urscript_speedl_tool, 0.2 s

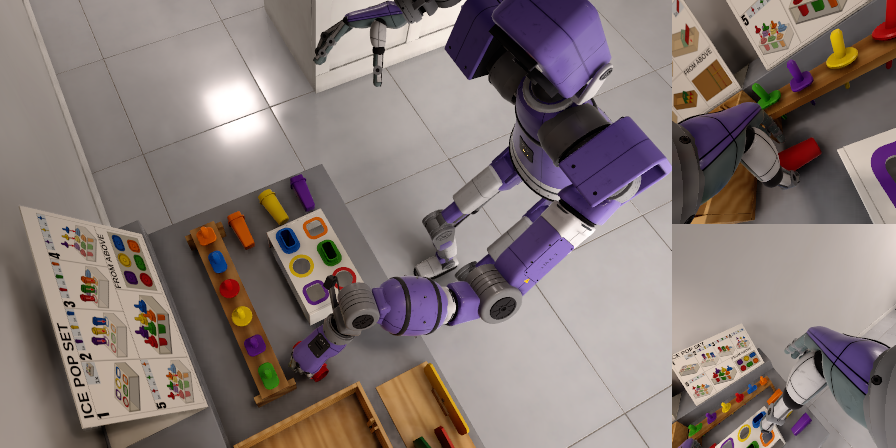R 49 779 703, -32 68 -66, -91 -2 41, 96, tips 15 -12 123, 21 106 124, 4 106 125, -13 107 122. L -16 1188 264, 0 100 0, 78 0 62, 32, tips 15 -14 124, 15 -79 125, 6 -43 74, -10 -40 66. Base. Camera 1234, 3 90 44, 100 -3 0

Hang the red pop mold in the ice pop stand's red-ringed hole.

speedl(in_tool([0.000, 0.000, 0.000, 0.00, 0.00, 0.00]), a=5) # right
rq_move(0) # right
set_thumb([0.000, 0.000, 0.000]) # right
set_index([0.000, 0.000, 0.000]) # right
set_middle([0.000, 0.000, 0.000]) # right
set_ring([0.000, 0.000, 0.000]) # right
speedl(in_tool([0.000, 0.000, 0.064, 0.00, 0.00, 0.00]), a=5) # left
rq_move(183) # left
set_thumb([0.000, -0.017, 0.000]) # left
set_index([0.000, 0.020, 0.000]) # left
set_middle([0.000, 0.000, 0.000]) # left
set_ring([0.000, 0.000, -0.005]) # left
set_base([0.000, 0.000, 0.00])
